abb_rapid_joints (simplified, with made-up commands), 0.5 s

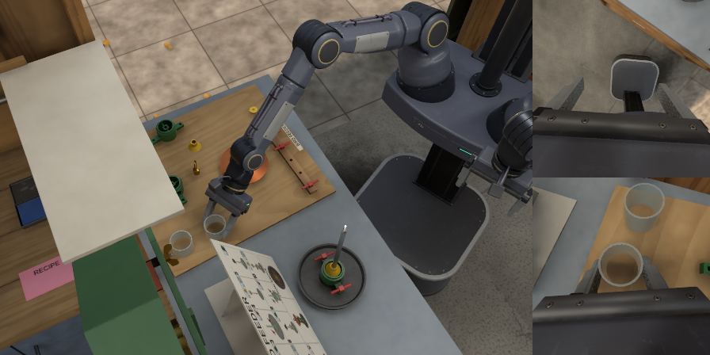R joints 17 67 -3 58 0 11 -25, 745 -350 34, 64 1 -77, 2 -100 0, 56. L joints -20 15 -3 102 -20 70 25, 413 162 301, 0 0 -100, 0 -100 0, 110. Torso joints 585. Base. Camera 1156 147 1306, -41 -33 -85, -62 78 0
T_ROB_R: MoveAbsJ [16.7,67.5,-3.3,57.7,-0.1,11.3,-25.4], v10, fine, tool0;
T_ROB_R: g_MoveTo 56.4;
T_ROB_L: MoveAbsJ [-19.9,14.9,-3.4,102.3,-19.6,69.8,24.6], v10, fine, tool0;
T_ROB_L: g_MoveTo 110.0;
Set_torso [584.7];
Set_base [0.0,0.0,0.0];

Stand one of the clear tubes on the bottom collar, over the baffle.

T_ROB_R: MoveAbsJ [11.3,58.3,-5.6,64.9,-0.2,14.2,-22.9], v150, fine, tool0;
T_ROB_R: g_MoveTo 46.6;
Set_base [0.1,-0.2,0.0];
